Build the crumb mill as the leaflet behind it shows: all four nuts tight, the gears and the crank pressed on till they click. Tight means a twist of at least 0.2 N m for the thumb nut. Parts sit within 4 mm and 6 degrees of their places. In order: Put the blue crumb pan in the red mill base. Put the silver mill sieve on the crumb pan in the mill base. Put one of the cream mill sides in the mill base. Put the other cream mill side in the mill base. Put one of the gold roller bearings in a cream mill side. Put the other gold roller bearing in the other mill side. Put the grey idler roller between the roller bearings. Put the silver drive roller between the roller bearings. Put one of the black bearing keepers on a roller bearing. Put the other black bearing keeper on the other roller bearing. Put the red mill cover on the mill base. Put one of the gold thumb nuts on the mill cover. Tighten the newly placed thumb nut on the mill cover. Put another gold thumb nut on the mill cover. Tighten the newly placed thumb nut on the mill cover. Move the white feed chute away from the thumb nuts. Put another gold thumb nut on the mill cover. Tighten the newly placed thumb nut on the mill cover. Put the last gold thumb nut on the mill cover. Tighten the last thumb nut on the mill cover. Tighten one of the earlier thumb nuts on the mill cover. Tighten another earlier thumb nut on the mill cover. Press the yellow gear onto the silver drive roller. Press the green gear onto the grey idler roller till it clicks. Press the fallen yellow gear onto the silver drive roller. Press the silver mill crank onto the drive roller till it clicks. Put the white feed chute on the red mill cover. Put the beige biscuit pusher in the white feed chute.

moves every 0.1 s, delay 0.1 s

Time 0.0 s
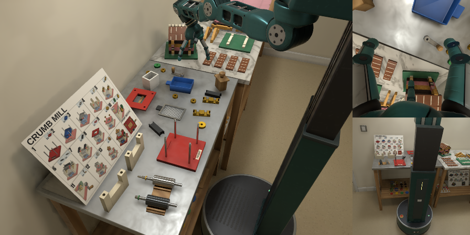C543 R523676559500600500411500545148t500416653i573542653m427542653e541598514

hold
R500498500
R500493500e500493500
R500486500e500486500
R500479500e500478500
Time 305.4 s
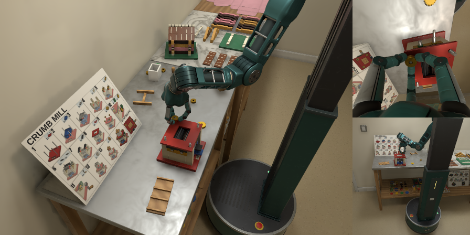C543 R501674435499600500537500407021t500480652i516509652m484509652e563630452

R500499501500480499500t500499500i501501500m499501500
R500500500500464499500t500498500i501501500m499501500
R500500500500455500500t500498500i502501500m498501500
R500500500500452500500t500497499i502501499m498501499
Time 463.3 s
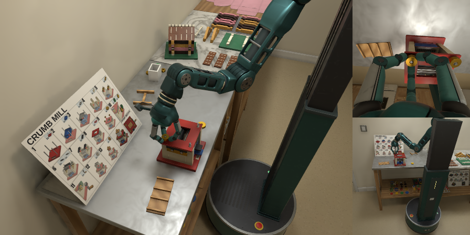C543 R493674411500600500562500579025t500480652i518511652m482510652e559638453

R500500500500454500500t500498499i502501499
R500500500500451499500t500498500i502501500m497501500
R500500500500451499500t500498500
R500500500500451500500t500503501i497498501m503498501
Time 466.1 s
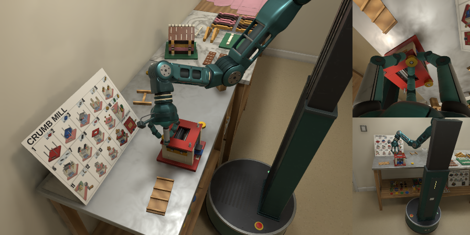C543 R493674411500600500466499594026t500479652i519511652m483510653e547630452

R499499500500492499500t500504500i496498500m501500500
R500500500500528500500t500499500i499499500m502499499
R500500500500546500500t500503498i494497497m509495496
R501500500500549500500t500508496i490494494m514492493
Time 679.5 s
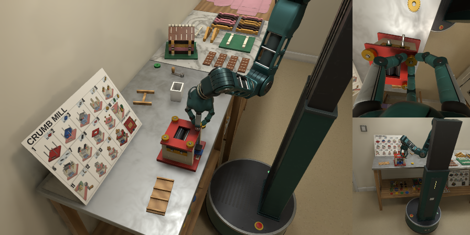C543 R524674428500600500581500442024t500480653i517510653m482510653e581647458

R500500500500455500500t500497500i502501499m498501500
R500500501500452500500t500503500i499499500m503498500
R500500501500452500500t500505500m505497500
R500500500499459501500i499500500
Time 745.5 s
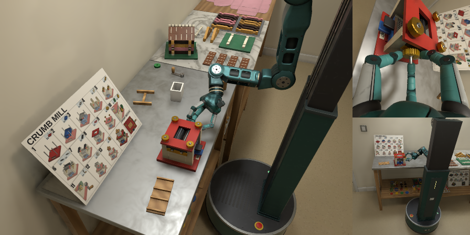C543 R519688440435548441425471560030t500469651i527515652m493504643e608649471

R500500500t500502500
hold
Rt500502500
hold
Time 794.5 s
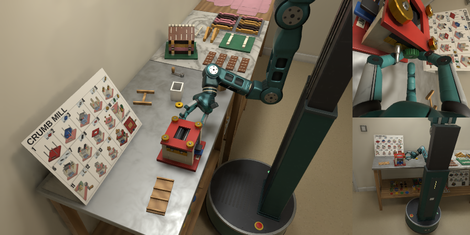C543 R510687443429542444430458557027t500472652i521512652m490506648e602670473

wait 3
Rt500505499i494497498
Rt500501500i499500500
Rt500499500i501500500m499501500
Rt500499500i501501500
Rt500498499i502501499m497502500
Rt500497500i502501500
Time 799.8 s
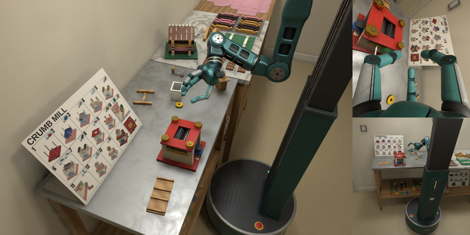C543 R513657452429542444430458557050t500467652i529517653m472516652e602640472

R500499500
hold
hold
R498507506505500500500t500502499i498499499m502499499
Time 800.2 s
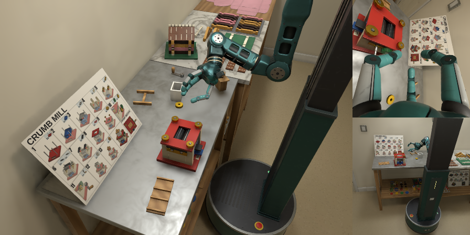C543 R513657452429542444430458557050t500467652i529517653m472516652e602640472

R495514512511500500500t500505499i493496498m506496498
R493520517515500499500t500501500i498499500m502499500
R493523519518499498500t500504499i495497499m505497499
R494523520519499498500t500498501i502501501m497502501
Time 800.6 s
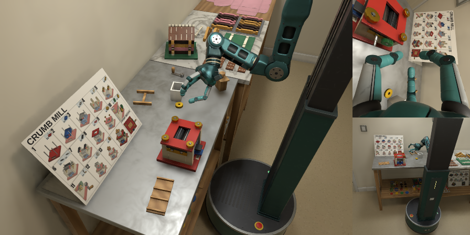C543 R511664458430552451429449549042t500470652i525515652m475514652e599640473

R495522521518499498500i502501501
R495521521518499497500i503502501
R496519521519498496500
R496518521519498495500
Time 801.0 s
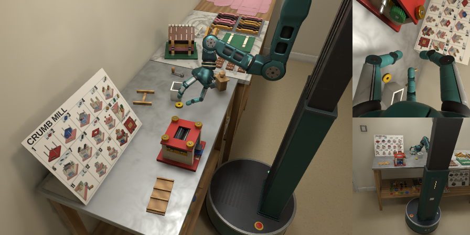C543 R509674467432565466426441532046t500469653i527515652m473516652e596640474

R496517520518498495500
R495515519518498495500
R496514518518498495500
R496512517518498495500
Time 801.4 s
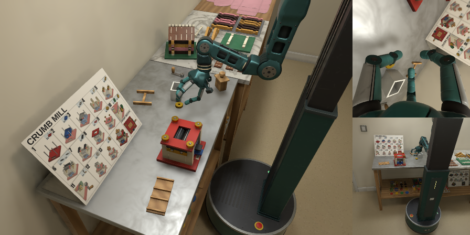C543 R507682477438577483421440512047t500469653i527516652m473516652e591640475

R496511515518497495500
R496509514518497495500
R496508513518498495500
R496507511518498495500
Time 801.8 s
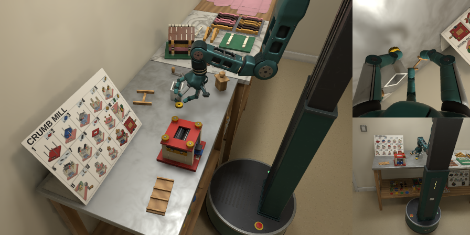C543 R506687484445583503417445493047t500469653i527516652m473516652e587639474

R496506509518497495500
R497506507518497496500
R497505506517497497500
R498503505516497497500
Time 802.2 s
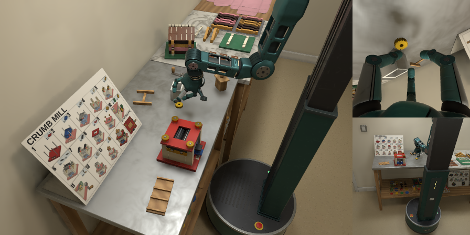C543 R504690488449583523414455476047t500469653i527516652m473516652e584639473

R500502504514497497500
R500502503512497497500
R500502503510497498500
R500502502508498499500
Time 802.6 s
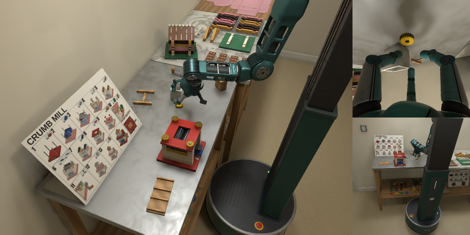C543 R504691491451578538414465462047t500469653i527516652m473516652e582639471

R501502502506498499500
R500501501
hold
hold
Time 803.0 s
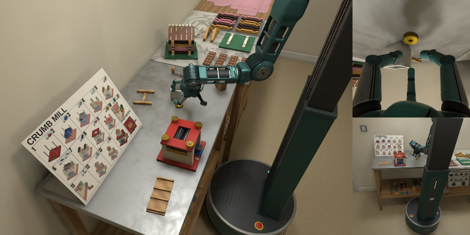C543 R504691491451577542415468459047t500469653i527516652m473516652e582639471

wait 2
R500505500500503500500
R500510500500506500500
R500515500
R500518500500502500500
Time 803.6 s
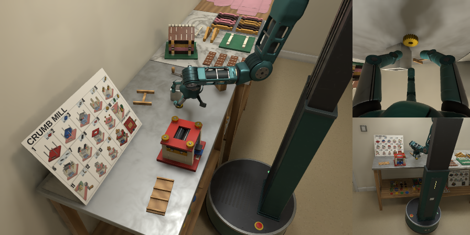C543 R504694491453577544413468463047t500469653i527516652m473516652e580638470

R501518500
R501514500
R501508500
hold
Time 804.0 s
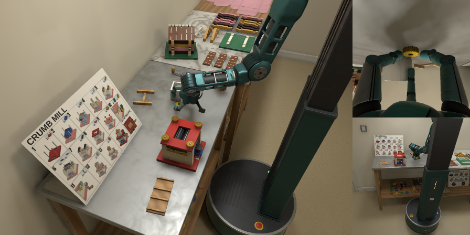C543 R504701491454577545412468464046t500469653i527516652m473516652e579638470

Rt500499500
Rt500503500i498499500m502499500
Rt500508500i493496500m507496500
Rt500503500i498499500m502499500
Rt500505498i492495497m507496497
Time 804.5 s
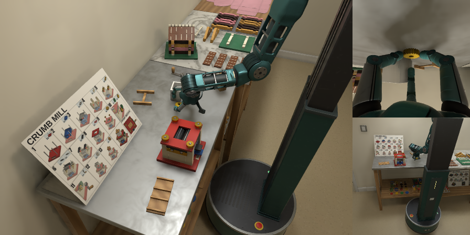C543 R504701491454577545412468464039t500473653i525514653m476514652e579638470

Rt500510495i485492493m512493494
Rt500515493i480489490m517490491
Rt500514494m513493494
Rt500515494i481489491
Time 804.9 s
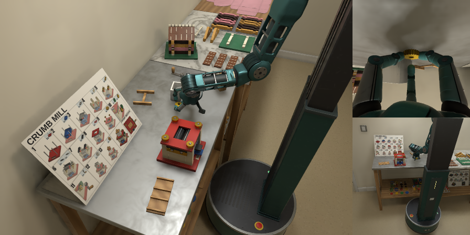C543 R504701491454577545412468464026t500475651i523513652m490506645e579638470

Rm502499500
hold
hold
R500498500
R500495500
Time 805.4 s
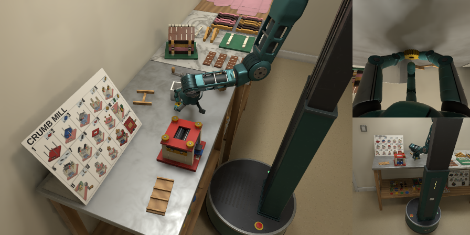C543 R504701491454577545412468464023t500475651i523513652m493504644e579638470

R500489500
R500483500
R501478499
R501476498
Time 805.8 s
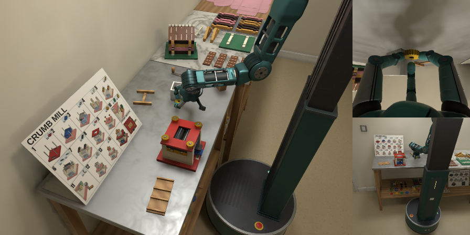C543 R504693491454577544412468464023t500475651i523513652m493504644e580638470

R502483495496500502500
R504494493492500503500t500515494i480488490m501499499
R505500493488501503500t500516494i479488490m502499499
R503501494485503503500
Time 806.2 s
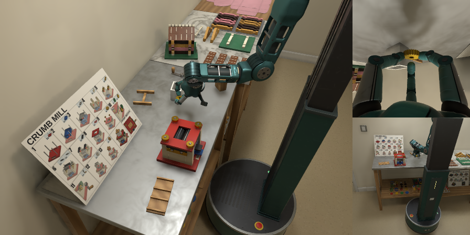C543 R506690488451580534413460470022t500475652i523513652m494503644e584639471

R503502495484504503500
R503503495483503503500t500516493
R502503494483503503500
R503502493483503503500
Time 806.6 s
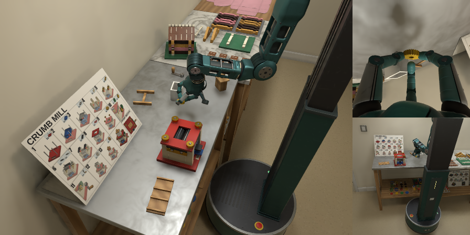C543 R507691485449584518414451484022t500475652i523513652m495503643e587639473

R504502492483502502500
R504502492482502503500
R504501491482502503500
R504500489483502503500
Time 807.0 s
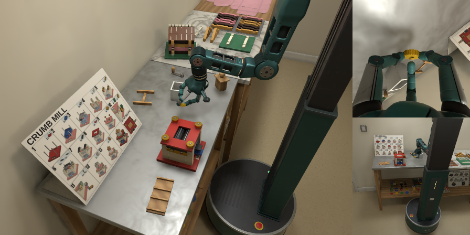C543 R508692481446584497416446501022t500475652i523513652m495503643e590640475

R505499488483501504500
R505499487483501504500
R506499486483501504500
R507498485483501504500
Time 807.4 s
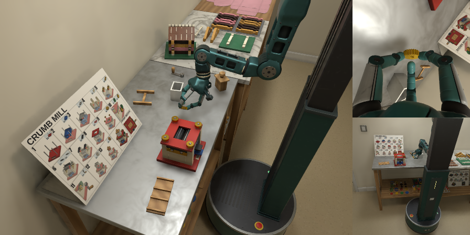C543 R510691475441578477419444517022t500475652i523513652m495503643e594640475

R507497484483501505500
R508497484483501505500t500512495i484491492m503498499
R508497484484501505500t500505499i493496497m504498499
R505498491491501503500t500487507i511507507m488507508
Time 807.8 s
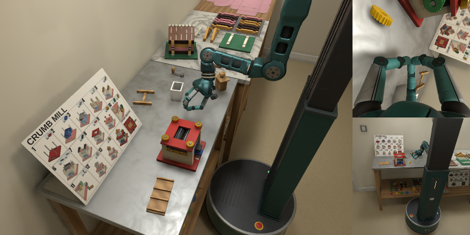C543 R514689467435564459424445534000t500490646i507504646m494503645e599640473

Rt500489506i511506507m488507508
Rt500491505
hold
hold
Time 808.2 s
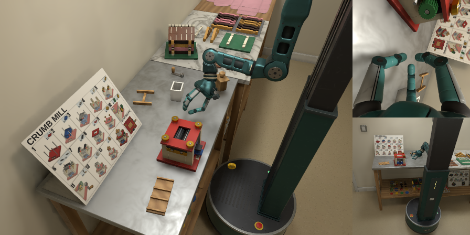C543 R514689467435564459424445534024t500479652i517510652m483510652e600640473

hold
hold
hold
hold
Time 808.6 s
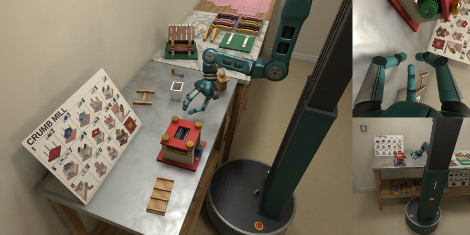C543 R514689467435564459424444534024t500479653i517510652m482510652e600640473

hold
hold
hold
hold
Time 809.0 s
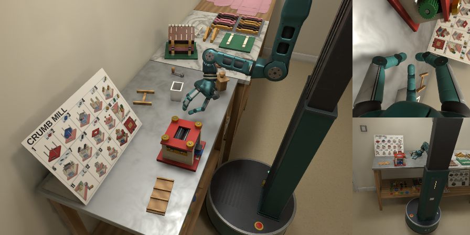C543 R514689467435564459424444534024t500479653i517510652m482510652e600640473

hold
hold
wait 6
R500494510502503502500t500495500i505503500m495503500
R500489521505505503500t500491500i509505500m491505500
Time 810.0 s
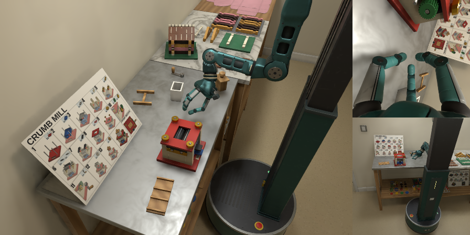C543 R514689467435564460424444534025t500479653i517510652m482510652e600640473

R501485529507507504500
R502482534508509504500t500495500
R505480540510511504500
R507479544511512504500
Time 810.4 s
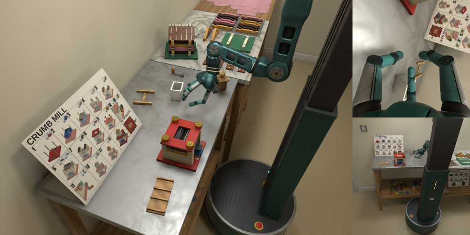C543 R514682481427563475432436536043t500470653i526515652m474515652e603640471

R511478544511513504500
R515479544511514503500
R519480543510515501500
R521481542510516500500
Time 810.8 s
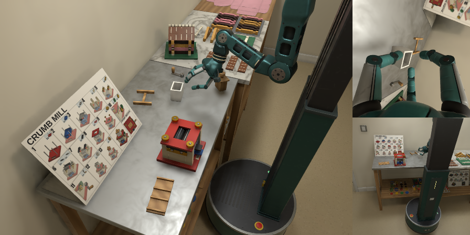C543 R520673501421562500443427537044t500470653i526515652m474515652e605640467

R524484541510516499500
R528487539509516498500
R531489537507517497500
R533492535506517496500
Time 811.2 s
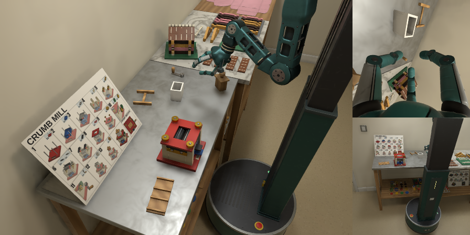C543 R533665522427562529451423541044t500470653i526515652m474515652e606639464

R535496533505518495500
R537501529504518495500
R539505525502517494500
R540509522501517493500
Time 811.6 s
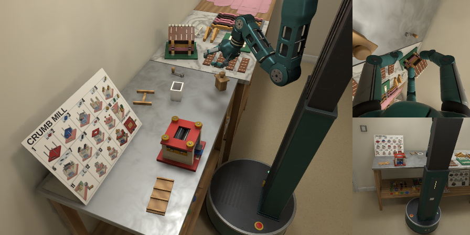C543 R549665535442564550457424548044t500470653i526515652m474515652e605639461

R540513519499517492500
R540517515498517491500
R539521511496516491500
R539524507495515491500
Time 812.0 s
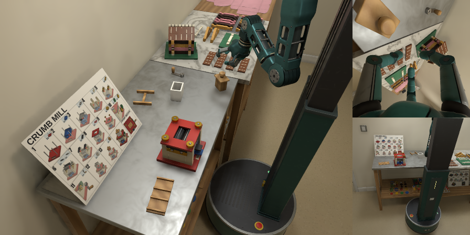C543 R565671542461571559461429559044t500470653i526515652m474515652e603639460

R539527502493515491500
R538530498492514491500
R537532494491513491500
R536533489490513491500
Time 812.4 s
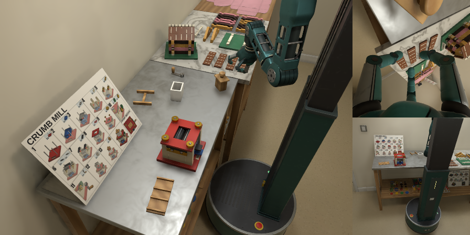C543 R583684542483581557466441574044t500470653i526515652m474515652e601639459

R534534485490512491500
R532534481489511491500
R530534477488510491500
R529533474487509491500
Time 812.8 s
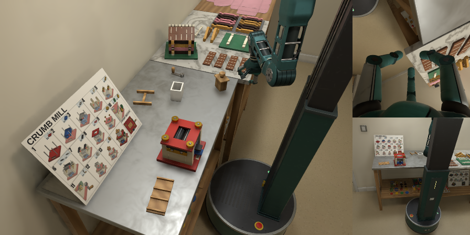C543 R598699535503590544474458587044t500470653i526515652m474515652e599639459

R526532470487508491500
R524531468487508491500
R523529465487507492500
R521527462487506493500
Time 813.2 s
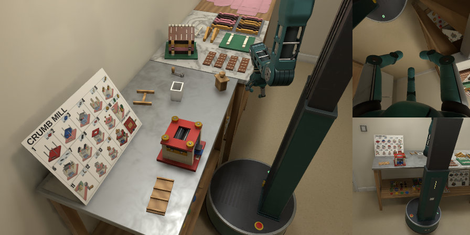C543 R610713521520595525481479596044t500470653i526515652m474515652e598639460

R519525459486505493500
R517523459486504493500
R514519461487503493500
R512516462488503494500
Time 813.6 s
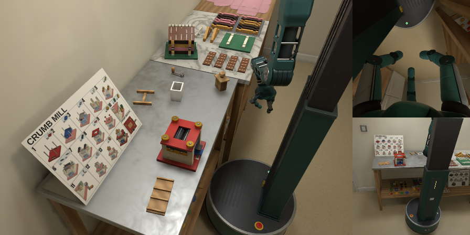C543 R619724503530595504486500599044t500470653i526515652m474515652e598639460

R510513466490502495500
R508510469491501496500
R506508473492501497500
R505507477493501497500
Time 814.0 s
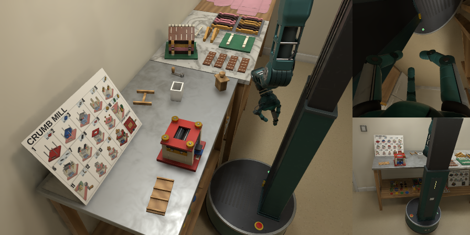C543 R623730488537592489489516598044t500470653i526515652m474515652e597639459

R503504486
hold
R500499500499500500500
hold
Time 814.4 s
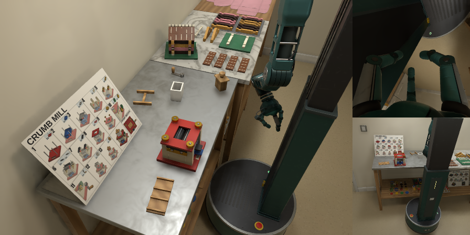C543 R624731483539591485490521597044t500470653i526515652m474515652e597639459

hold
hold
R500502500
R500505500e500505500
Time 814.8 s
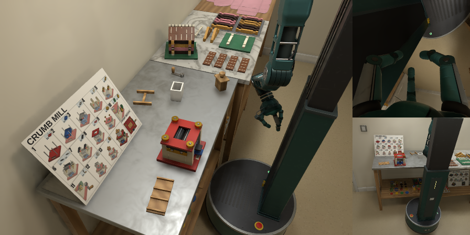C543 R624731483539591484490521597044t500470653i526515652m474515652e597639460

R500508500e500509499
R500511500e500512499
R500514500e500514500
R500517500e500518500
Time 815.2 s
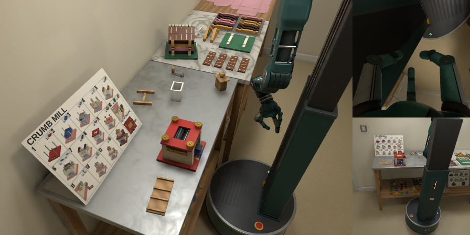C543 R624736483539591484490521597044t500470653i526515652m474515652e597644460

R500520500e500520500
R500523500e500521501
R500526500e500521504
R500524500e500521503
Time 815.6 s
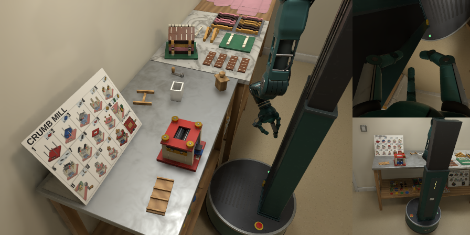C543 R624746483539591484490521597044t500470653i526515652m474515652e597653461

R500521500e500520501
R500520500e500520500
R500520500e500520499
R500520500e500521499
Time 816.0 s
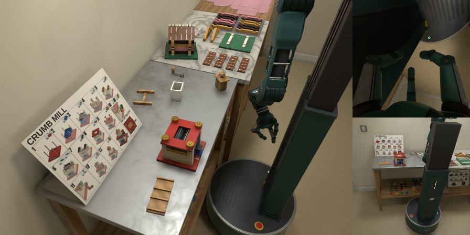C543 R624757483539591484490521597044t500470653i526515652m474515652e597662461

R500520500e500521499
R500521500e500521500
R500522500e500521500
R499520500e500521499
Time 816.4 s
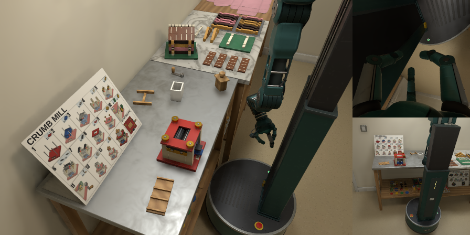C543 R624765483539591484490521597044t500470653i526515652m474515652e597671461

R499520500e500521499
R500521500e500521499
R500522500e500521500
R500521500e500521500
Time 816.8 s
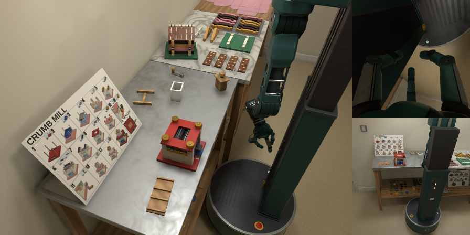C543 R624774483539591484490521597044t500470653i526515652m474515652e597681461

R500520500e500520499
R500521500e500521500
R500521500e500521500
R500520500e500521499
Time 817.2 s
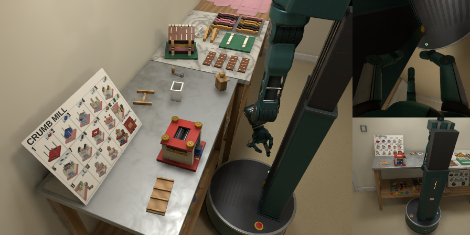C543 R624784483539591484490521597044t500470653i526515652m474515652e597690461

R500521500e500521500
R500521500e500521500
R500522500e500521500
R500520500e500521499
